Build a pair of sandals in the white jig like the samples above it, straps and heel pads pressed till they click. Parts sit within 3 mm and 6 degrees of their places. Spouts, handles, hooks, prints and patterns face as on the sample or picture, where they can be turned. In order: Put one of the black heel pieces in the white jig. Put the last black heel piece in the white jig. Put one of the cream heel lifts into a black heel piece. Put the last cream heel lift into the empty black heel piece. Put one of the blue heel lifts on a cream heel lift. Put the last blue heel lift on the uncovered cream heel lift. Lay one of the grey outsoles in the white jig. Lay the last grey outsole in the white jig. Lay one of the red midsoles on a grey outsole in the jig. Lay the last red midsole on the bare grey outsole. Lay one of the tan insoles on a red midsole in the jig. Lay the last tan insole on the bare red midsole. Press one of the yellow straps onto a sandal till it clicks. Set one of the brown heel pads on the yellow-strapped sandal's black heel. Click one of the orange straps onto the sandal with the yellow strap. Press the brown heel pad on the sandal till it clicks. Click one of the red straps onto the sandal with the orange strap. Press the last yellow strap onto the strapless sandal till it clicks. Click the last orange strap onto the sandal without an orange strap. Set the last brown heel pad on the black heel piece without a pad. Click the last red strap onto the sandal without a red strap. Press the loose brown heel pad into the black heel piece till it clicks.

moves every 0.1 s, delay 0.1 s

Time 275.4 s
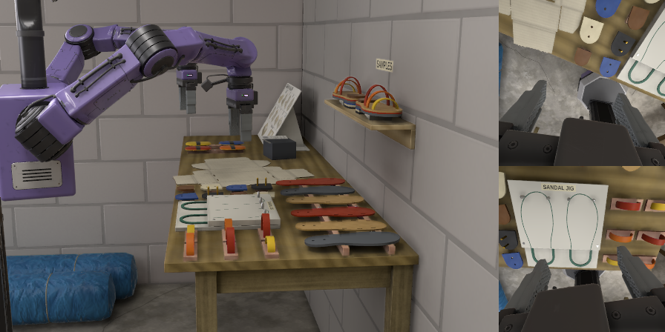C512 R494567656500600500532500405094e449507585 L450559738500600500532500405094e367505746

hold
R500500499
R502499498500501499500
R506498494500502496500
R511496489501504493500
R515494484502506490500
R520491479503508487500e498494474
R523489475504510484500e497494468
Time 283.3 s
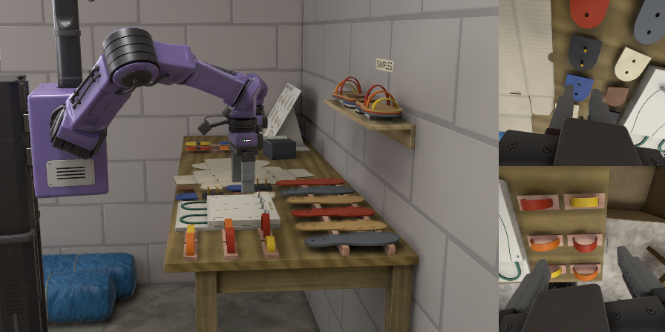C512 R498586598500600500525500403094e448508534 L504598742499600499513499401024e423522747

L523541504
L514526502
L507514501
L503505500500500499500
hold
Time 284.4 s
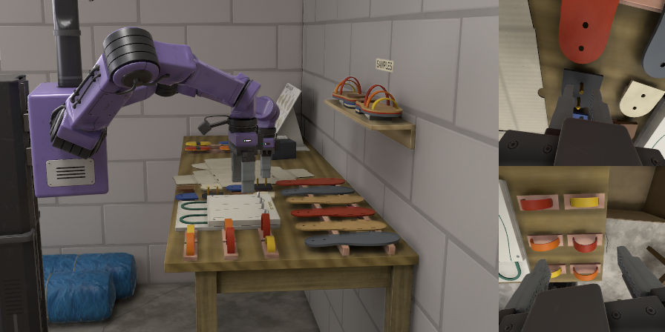C512 R498586598500600500525500403094e448508534 L513615744500600500510500400024e433534742

L500510501
hold
hold
L500501500
L500501500500500500476
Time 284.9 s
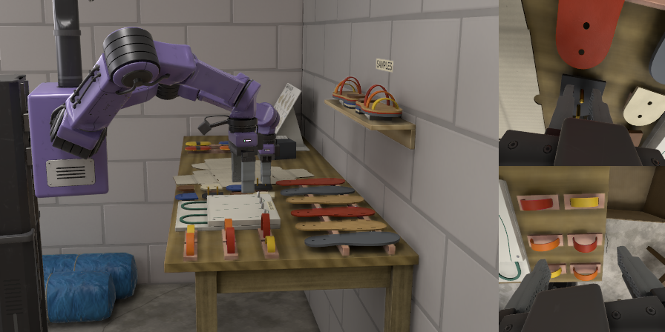C512 R498586598500600500525500403094e448508534 L513619744500600500510500400024e434536742

hold
hold
hold
hold
hold
L499489497
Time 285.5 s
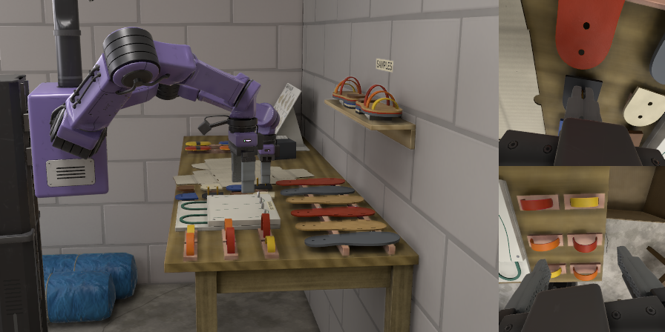C512 R498586598500600500525500403094e448508534 L513620744500600500510500400004e434536742

L496479492
L487475476
L477479457e485472506
L469487442
L465493435
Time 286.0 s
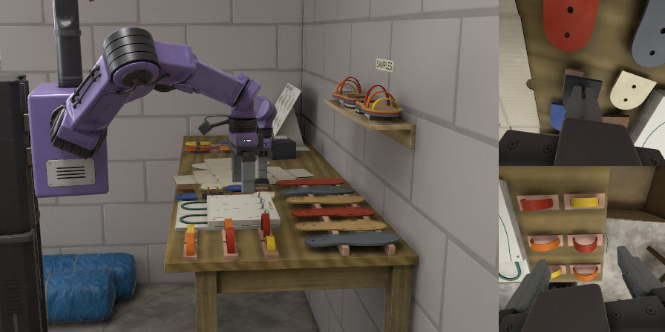C512 R498586598500600500525500403094e448508534 L509613736500600500510500401004e431530743

L463497432
L462499431e494476492
L462500431e497478488
L462500431e500480485
L462500431
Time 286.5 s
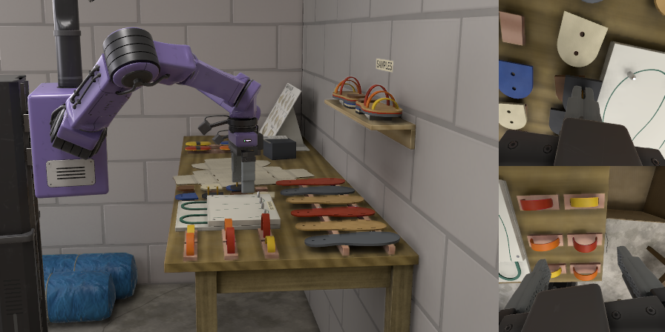C512 R498586598500600500525500403094e448508534 L496612709500600500510500401004e428520741

L462500431
L462500431
L462499431e508483468
L462500431e509485466
L463500432499501500500
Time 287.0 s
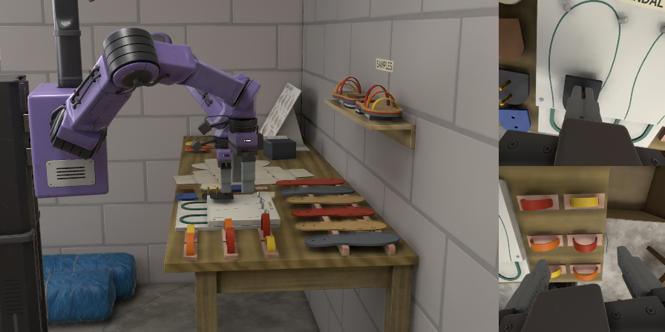C512 R498586598500600500525500403094e448508534 L482612682500600501510501401004e430511731

L463500432
L464501434
L469504444e508493460
L476507457e508499468
L485507474
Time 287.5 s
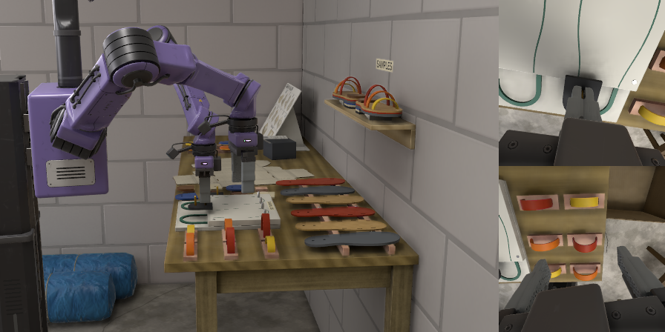C512 R498586598500600500525500403094e448508534 L469612657500600500509500400004e433506715

L492504487
hold
hold
hold
L500500500
L500501500
